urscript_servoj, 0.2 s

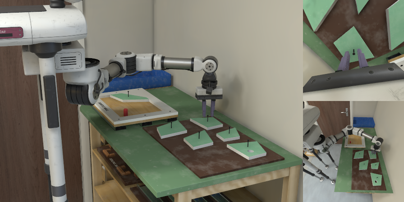R joints -56 94 91 84 87 90 73, 807 140 60, 0 1 -100, -98 19 0, 24. Torso joints 631. Base. Camera 22 -1574 729, 28 91 -31, 96 -29 -1
servoj([-0.9688, 1.6343, 1.5851, 1.4584, 1.5147, 1.5687, 1.2715])
rq_move(198)
set_torso([0.631])
set_base([0.000, 0.000, 0.0000])

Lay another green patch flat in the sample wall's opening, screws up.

servoj([-0.9715, 1.6180, 1.6000, 1.4636, 1.5290, 1.5523, 1.2693])
